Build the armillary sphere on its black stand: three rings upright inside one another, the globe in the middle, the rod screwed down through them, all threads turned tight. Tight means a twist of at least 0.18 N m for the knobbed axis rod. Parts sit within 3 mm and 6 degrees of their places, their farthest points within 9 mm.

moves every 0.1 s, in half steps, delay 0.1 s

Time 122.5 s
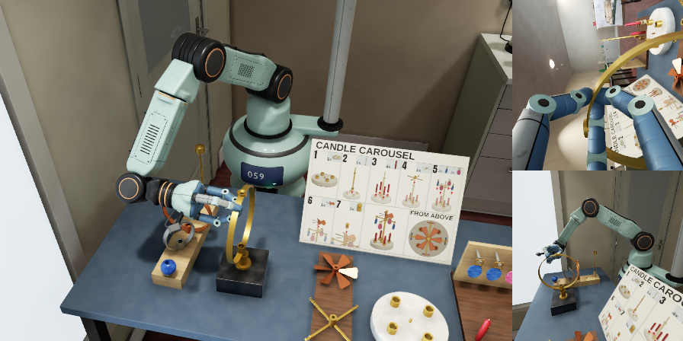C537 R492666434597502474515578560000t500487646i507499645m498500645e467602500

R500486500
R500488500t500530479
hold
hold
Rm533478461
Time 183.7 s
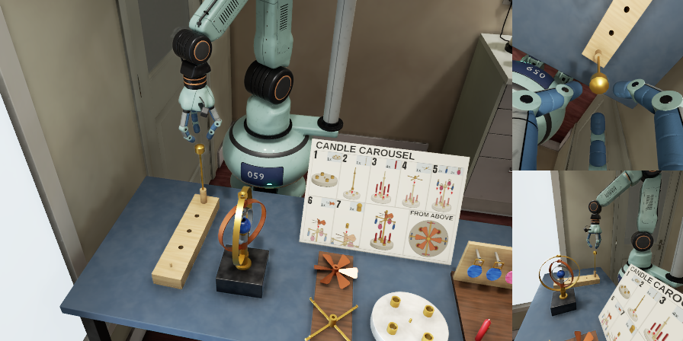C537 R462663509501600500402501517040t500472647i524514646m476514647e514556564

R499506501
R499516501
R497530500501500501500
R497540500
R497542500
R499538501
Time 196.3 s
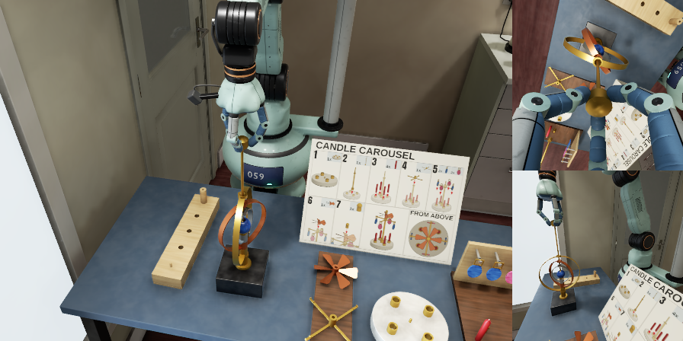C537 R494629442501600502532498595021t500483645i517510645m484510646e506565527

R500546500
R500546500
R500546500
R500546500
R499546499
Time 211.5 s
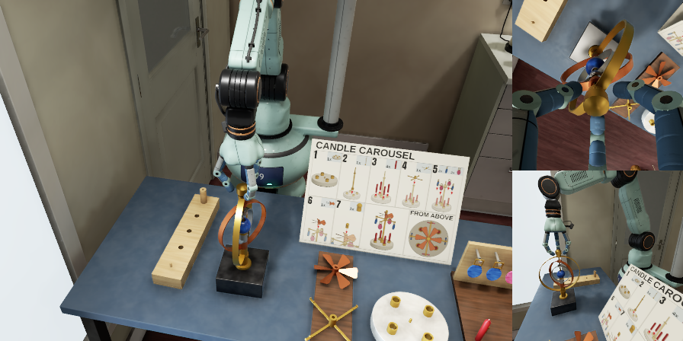C537 R495658444501600502599499511039t500472647i524514646m476514646e505567524

R500500500499388499500
R500500500499388499500t500505500i497498500m504498500
R500500500499388499500
R500500500499396499500t500505500i497498500
R500500500499434499500t500505500i497498500m504498500
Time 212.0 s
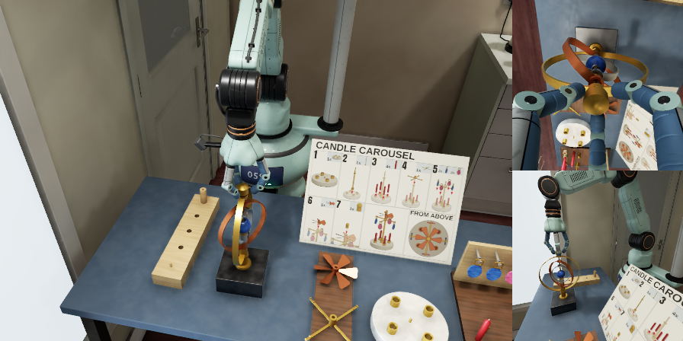C537 R495658443501600502543497590032t500477647i521512646m479512646e505567524

R500500500500476500500t500506499i497498500m504498500
Rt500500499i497498500m504498500
Rt500499499i496498500m504498500
Ri496498500m499500500
R501500501500508500500i500501500m500499500
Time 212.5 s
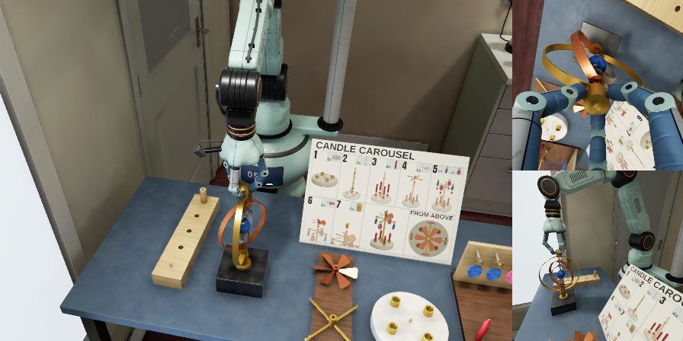C537 R495658443501600502533497594027t500477647i518510647m483510647e505567524

R500500500500548500500t500507498i493496497m508496497
R500500500500588500500t500513495i488493493m515492492
R500500500501606501500t500511496i489493494m512493494
R499500501501610501500t500511495i488493493m513491492
R499500501501610501500t500513495i486492493m515490492
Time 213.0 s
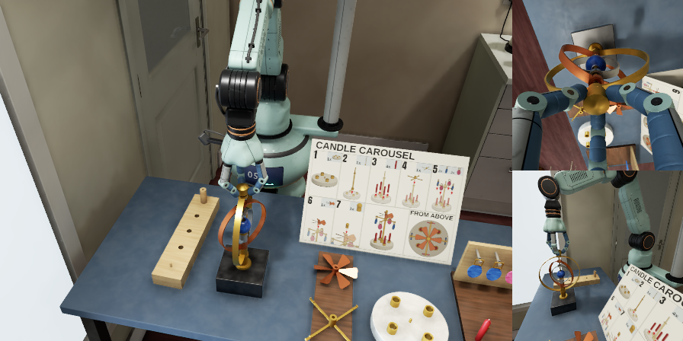C537 R495659443501600502583498555023t500479646i516509646m484510646e505567524

R499500501501612501500t500514494i484491491m517489490
R499498501501612501500t500515493i483489490m519488489
R500498503501610501500t500515493
R500500503503610500500
R498500504503612500500
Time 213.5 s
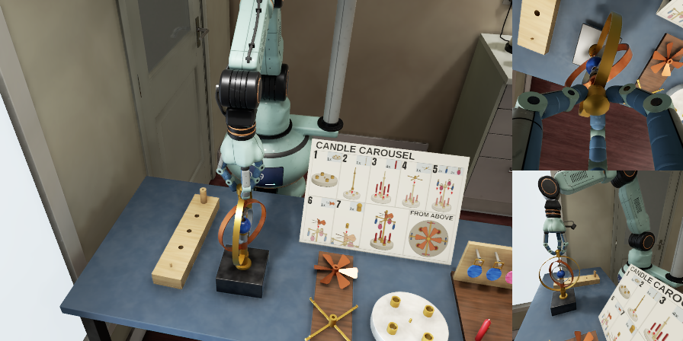C537 R495659443501600501590500457023t500479646i515510645m484510646e505566524

R498498504503612503500
R498498504503610503500
R500500503501612501500
R500500503501612499500
R501500504503612500500m518486488
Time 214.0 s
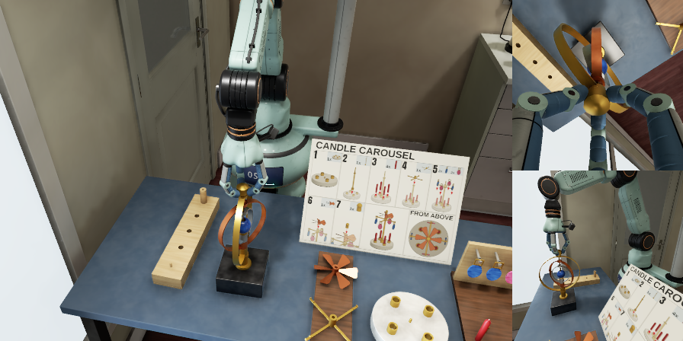C537 R494659443501600502498502400022t500480646i516510646m484510646e505567524

R501500504501612501500
R501500504501610501500
R501500504503612500500
R503500503503610500500
R503500503501610501500
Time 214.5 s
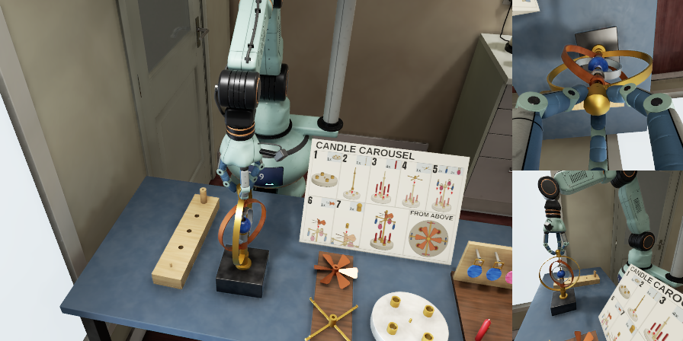C537 R494659443501600502412502452022t500480646i516510646m484510646e505567524

R503500503501612501500
R504498504501614501500
R503498503503610500500
R504500502503612500500
R504500502501612501500
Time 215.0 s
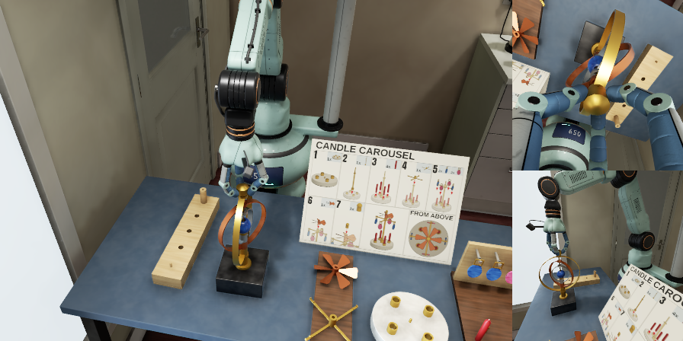C537 R494659443501600502414500551022t500479646i516510646m485510646e505567524

R504500502501610501500
R504500502501610501500i483488490m517486489
R503500500501606501500
R503500500500564500500
R503500500500524500500
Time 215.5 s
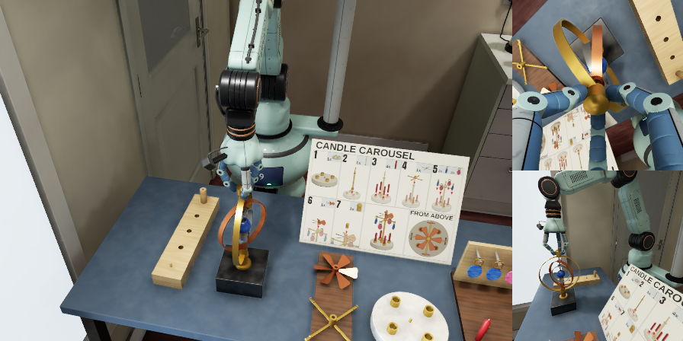C537 R494659444501600502486498599022t500479646i516509646m485509646e505567524

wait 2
Rt500512495i487492493m512489493
Rt500504499i495497498m504496498
R500498500t500499500i501500500m499501500
Rt500497500i503501500m497502500
Rt500495500i504502500m496502500
R501500499500492500500t500494500i506504500m493503500
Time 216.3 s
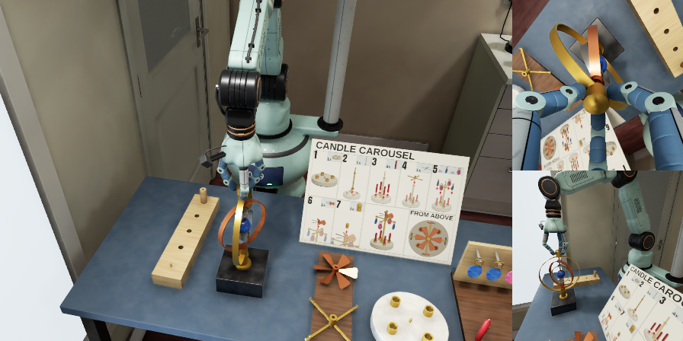C537 R495659444501600502488498599028t500476646i519510646m483511646e505567524

R500502500500454500500t500497500
R500502500499412499500
R500500500499392499500
R500500500499390499500
R500500500499388499500
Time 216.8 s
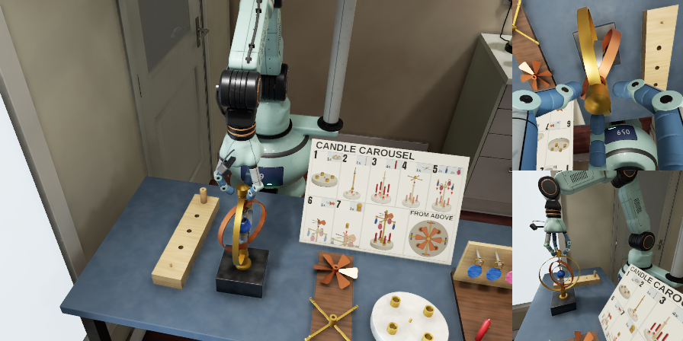C537 R495659444501600502431499573039t500472647i524514646m476513646e505567524

R500500500499388499500
R500500500499390499500
R500500500499388499500
R499500499499388499500
R499500499499388499500
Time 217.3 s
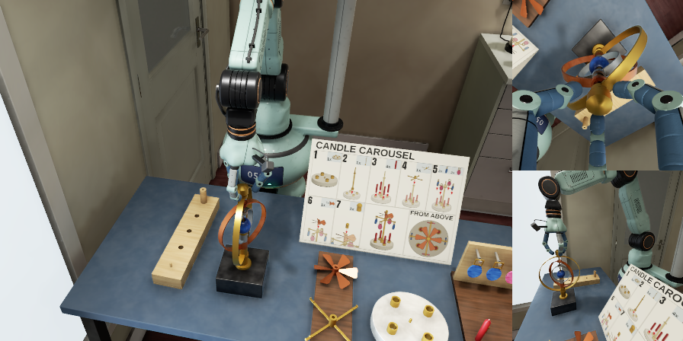C537 R495659443501600502406501466039t500472647i524514646m476514646e505567524

R500500500500390497500
R500500500499388499500
R500500500499390499500
R500500500499388499500
R500500500499388499500
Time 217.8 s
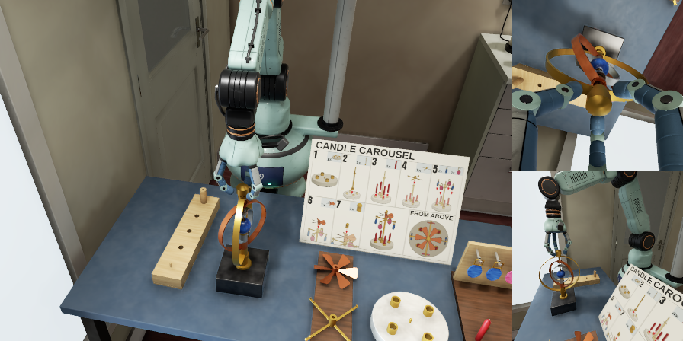C537 R495659443501600502471502404039t500472647i524514646m476514646e505567524

R500500500499390499500
R500500500499390499500
R500500500499386499500
R500500500499386499500
R500500500499388499500
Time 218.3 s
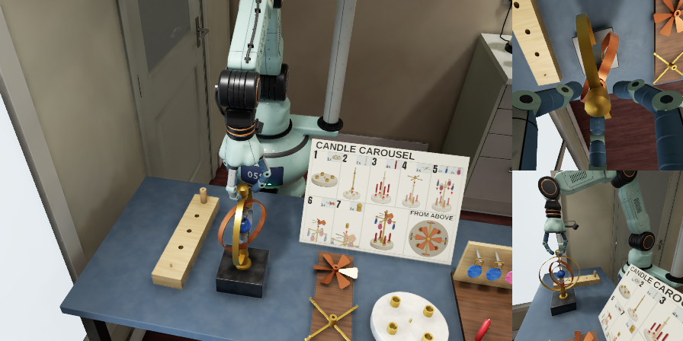C537 R495659443502600502575500434039t500472647i524514646m476514646e505567524

R500500500499388499500
R500500500497386500500
R500500500497388500500
R500500500499390499500
R500500500499388499500
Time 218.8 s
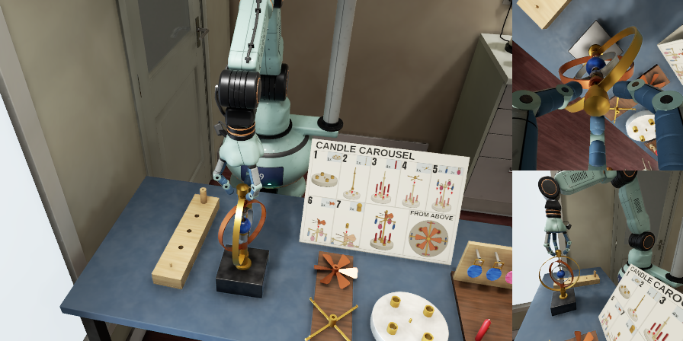C537 R495659443501600502595498531039t500472646i524514646m476514646e505567524

R500500500499388499500t500505500i497498500m504498500
R500500500499388499500
R500500500499396499500t500505500i497498500
R500500500499436499500t500505500i496498500m504498500
Rt500505500m504498500
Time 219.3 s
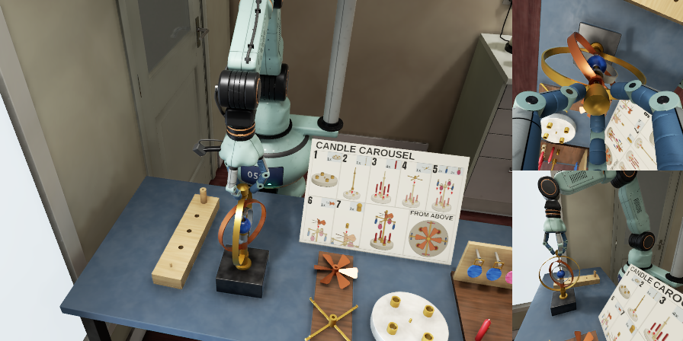C537 R494659443501600502536497593031t500477647i521512646m480512646e505567524

Rt500499500i497498500m504498500
Ri496498500m504498500
Rm499500500
R500500500500508500500t500501499i500501500m501499499
R500500500501546501500t500508497i493497496m508495496
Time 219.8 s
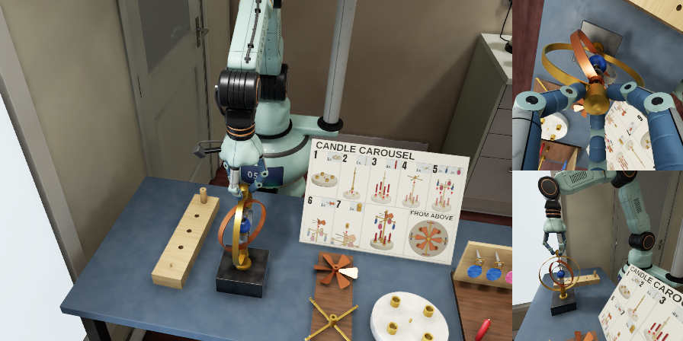C537 R495659443502600502534498594027t500476647i518510647m482510647e505567524

R500500500501588501500t500513495i487493493m515492493
R500500500501606501500t500513495i485492493m516491492
R500500500501610501500t500514494i484491492m517489491
R499500501501612501500t500515493i483490490m518488489
R499500501501610501500t500516493i482490490m519487489
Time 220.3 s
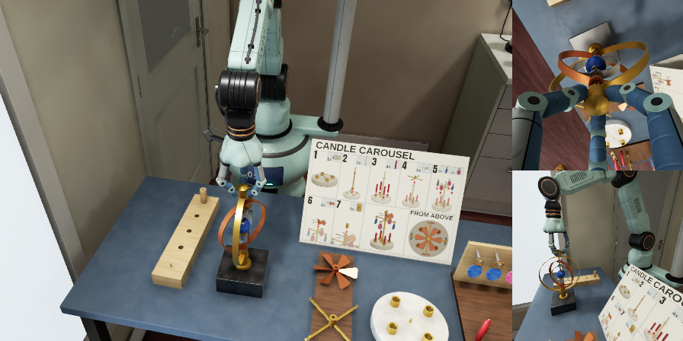C537 R495659443502600502596498528023t500479646i516509646m484510646e505567524

R499500501503612503500
R499498501503610503500t500515493m519487488
R500500503501610501500
R500500503501612501500
R500500503503612500500
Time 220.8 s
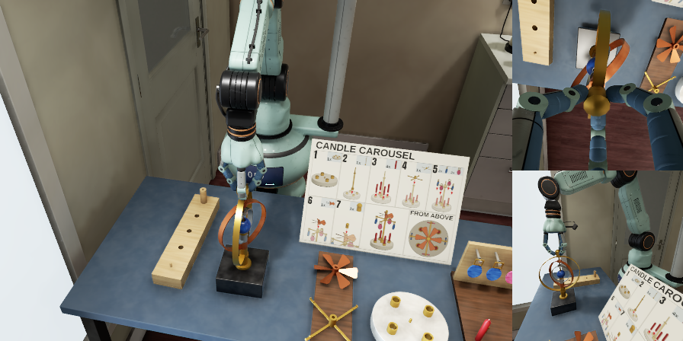C537 R495659443501600502579500439023t500480646i516510646m484510646e505567524

R500500503503612500500
R500500503501612501500
R500500503501612501500
R501500504501610501500
R501500504503612500500
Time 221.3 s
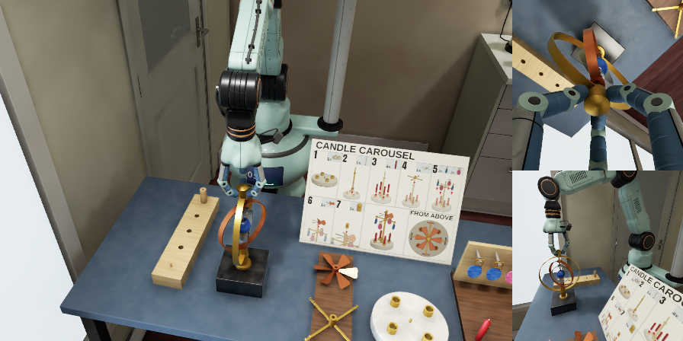C537 R494659443501600502487502401023t500480646i516510646m484510646e505567524

R501500504503612500500
R501500504501610501500
R501500504501610501500
R503500503503606500500
R503500503501566499500
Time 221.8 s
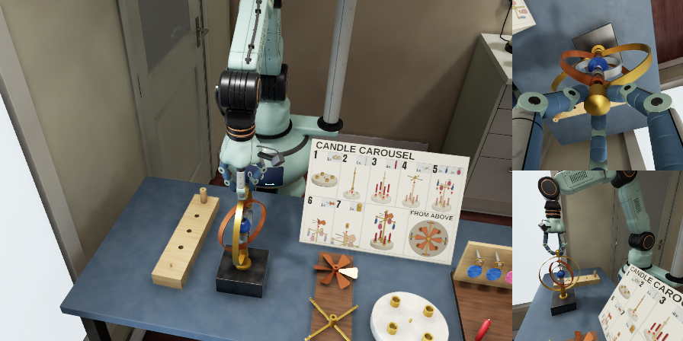C537 R494659443501600502405502469023t500480646i516510646m484510646e505567524

R503500503500522500500
R503500503500504500500
hold
Rt500511495i486492493m514489492
Rt500504499i495497498m505496498
Rt500499500i501500500m499501500
Rt500497500i502501500m497502500
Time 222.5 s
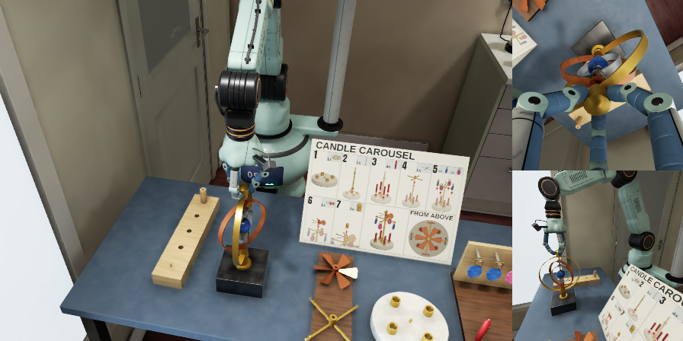C537 R494659443501600502402501479025t500479646i518510646m484511646e505567524

Rt500495500i504502500m496502500
R501500501t500494500i505503500m493502500
R500500500500494500500t500496500i505503500
R500500500500458500500i503502500
R500500500499420499500
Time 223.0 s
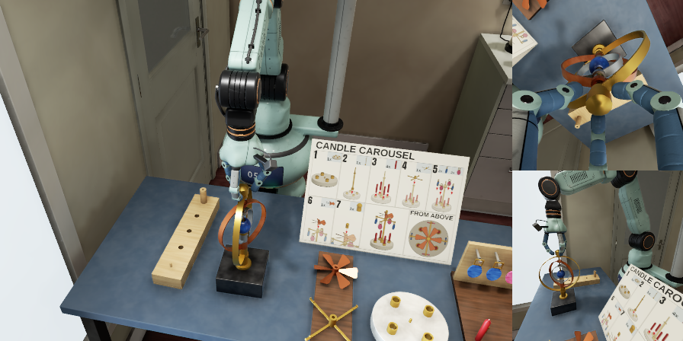C537 R495659443501600502403502474038t500473646i523514646m477514646e505567524

R500500500499402499500
R500500500499398499500
R500500500499398499500
R500500500499398499500
R500500500499398499500
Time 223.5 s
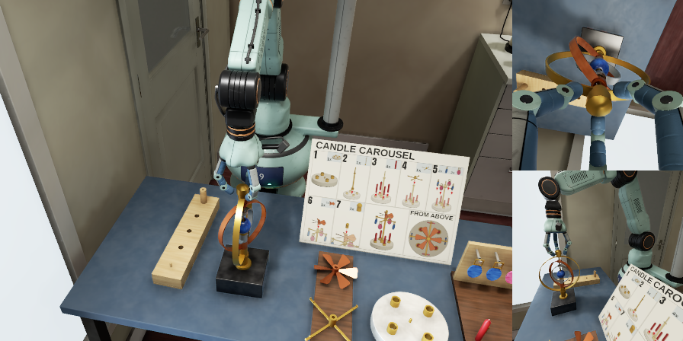C537 R495659443501600502462502407039t500473646i524514646m476514646e505567524

R500500500500400500500
R500500500500398500500
R500500500499398499500
R500500500499396499500
R500500500499398499500
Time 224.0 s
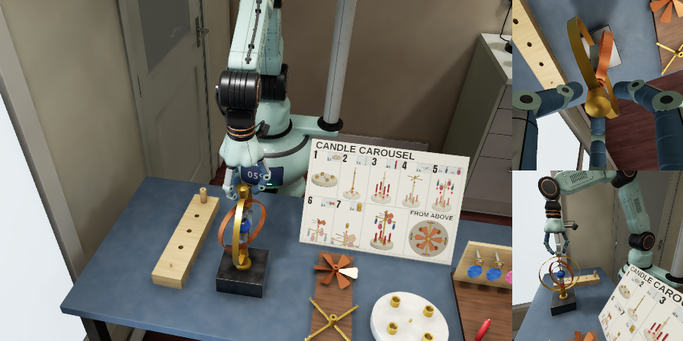C537 R494659444501600502561501421039t500473646i524514646m476514646e505567524

R501500499499398499500
R500500500499400499500
R500500500499398499500
R500500500499398499500t500504500i497498500m503498500
R500500500499398499500
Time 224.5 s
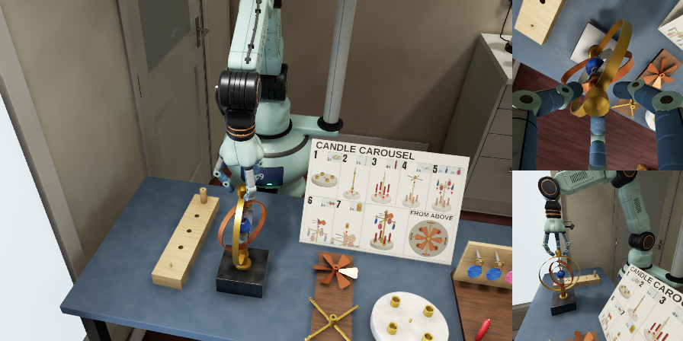C537 R495659443501600502600498504038t500474646i523514646m477514646e505567524

R500500500499406499500t500504500m503498500
R500500500500442500500t500504500i497498500m504498500
Rt500504500i497498500m503498500
Rt500502500i497498500m504498500
Rt500499500i497498500m504498500
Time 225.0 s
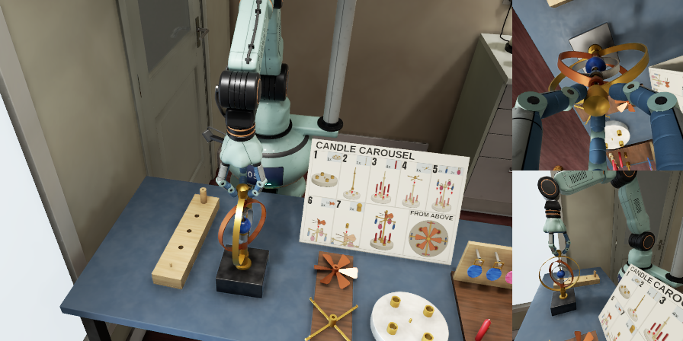C537 R494659443501600502588498547028t500478647i519511646m481511646e505567524

Ri497498500m499500500
R501500501500504500500i497498501m499500500
R500502500500528500500i496498500
R500504500500554500500t500503499i497499499m504498499
R500504500500564500500t500509497i491495495m511494495
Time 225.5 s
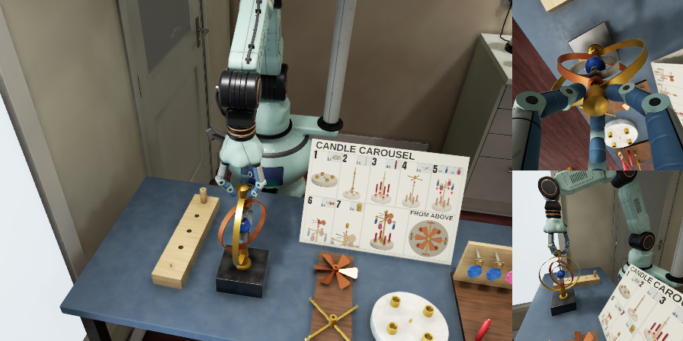C537 R495659444501600502596498528026t500477647i516509647m481511647e505567524

R500504500501566501500t500511496i489494494m514492494
R500504500501568501500t500511495i487493492m515491492
R500504500501568501500t500511495i486493492m515490492
R499506501501566501500t500512494i484493491m516488491
R499506501501566501500t500514494i481492490m517486490
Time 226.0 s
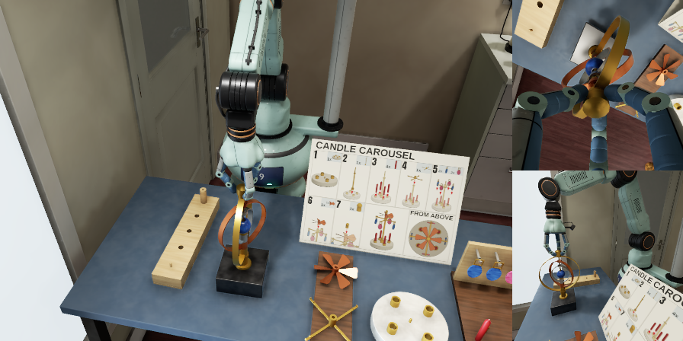C537 R495660443501600502595500468023t500480646i516507646m484512646e505567524

R499508501501568501500i480492489m517485489
R500508503500564500500t500514494i478494489
R500508503500540500500i479495490m514483490
R500508503503514500500
Ri478497490m513481490
